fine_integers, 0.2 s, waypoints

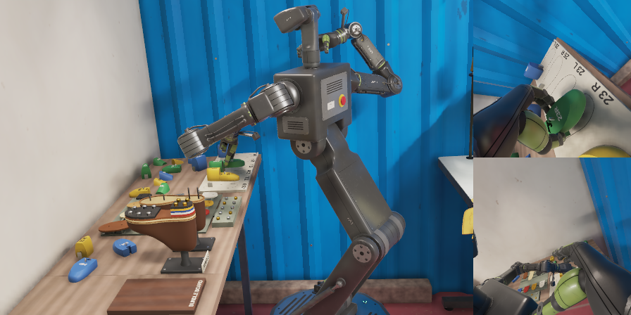R 130 -208 485, -11 91 -40, 98 16 8, 96, tips 15 -12 123, 21 106 124, 4 106 125, -13 107 122, -28 104 102. L 427 41 58, 32 19 -93, -49 87 0, 41, tips 16 -18 124, 24 -76 125, 6 -73 125, -11 -42 56, -22 -42 51. Base. Camera -924 1642 694, 60 -74 -29, -79 -61 -9
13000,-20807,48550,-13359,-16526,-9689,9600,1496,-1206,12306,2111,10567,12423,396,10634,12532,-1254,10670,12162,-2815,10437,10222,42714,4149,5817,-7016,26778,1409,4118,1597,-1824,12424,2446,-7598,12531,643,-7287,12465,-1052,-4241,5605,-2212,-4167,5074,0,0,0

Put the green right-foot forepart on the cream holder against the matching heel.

13017,-20814,48543,-13360,-16526,-9685,9600,1492,-1200,12307,2112,10562,12425,393,10631,12533,-1256,10666,12164,-2815,10434,10224,42913,4246,5692,-7020,26783,1414,2627,1886,-5332,11319,2207,-5548,12037,610,-5678,11939,-1073,-4263,5589,-2176,-4165,5061,-5,-2,1
